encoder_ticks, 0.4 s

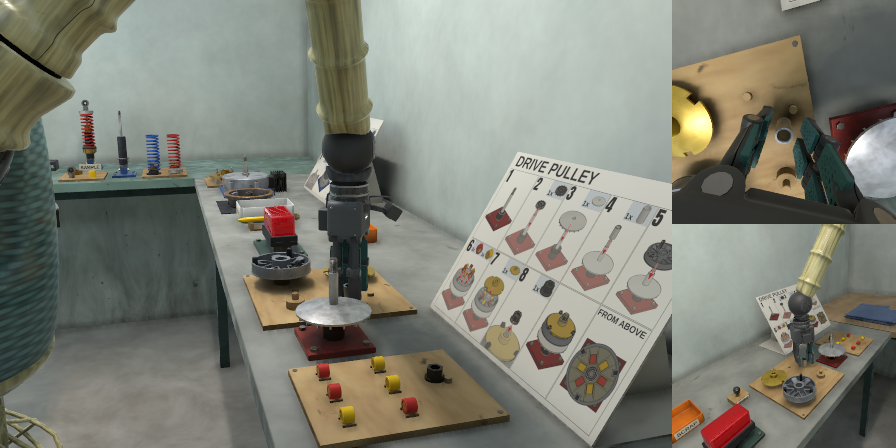R joints 140 10 20 120 -44 -31 94, 627 -121 848, 0 -1 -100, -71 -71 1, 38. Torso joints 561. Camera 122 -948 1186, 49 84 -23, 87 -50 0
3636,2166,2276,3410,1545,1694,3118,38,561

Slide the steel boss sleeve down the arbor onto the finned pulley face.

3636,2167,2277,3410,1544,1693,3114,10,561
